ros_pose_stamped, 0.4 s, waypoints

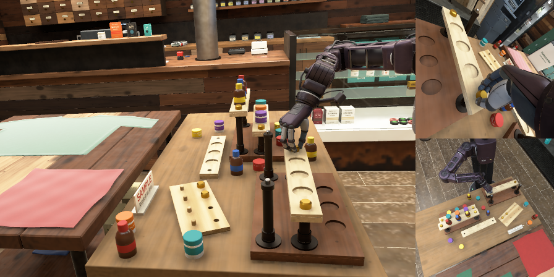R 390 -38 121, -1 0 -100, 65 76 0, 15, tips 12 23 104, 20 49 105, 5 52 105, -9 36 47, -18 35 43. Base. Camera 297 849 477, 34 -87 -34, -94 -34 -7
pose: {position: {x: 0.3904, y: -0.0383, z: 0.1208}, orientation: {x: -0.344, y: -0.939, z: 0.000, w: 0.003}}
gripper: {position: 0.0149}
thumb: {thumb_x: 0.0117, thumb_y: 0.0230, thumb_z: 0.1042}
index: {index_x: 0.0197, index_y: 0.0489, index_z: 0.1051}
middle: {middle_x: 0.0045, middle_y: 0.0522, middle_z: 0.1049}
ring: {ring_x: -0.0089, ring_y: 0.0359, ring_z: 0.0468}
little: {little_x: -0.0184, little_y: 0.0351, little_z: 0.0429}
base: {forward: 0.0000, left: 0.0000, turn_left: 0.000}

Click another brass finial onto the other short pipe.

pose: {position: {x: 0.3906, y: -0.0380, z: 0.1205}, orientation: {x: -0.344, y: -0.939, z: 0.001, w: 0.004}}
gripper: {position: 0.0224}
thumb: {thumb_x: 0.0118, thumb_y: 0.0181, thumb_z: 0.1043}
index: {index_x: 0.0201, index_y: 0.0534, index_z: 0.1052}
middle: {middle_x: 0.0045, middle_y: 0.0569, middle_z: 0.1049}
ring: {ring_x: -0.0087, ring_y: 0.0357, ring_z: 0.0469}
little: {little_x: -0.0180, little_y: 0.0346, little_z: 0.0434}
base: {forward: 0.0001, left: 0.0001, turn_left: 0.000}
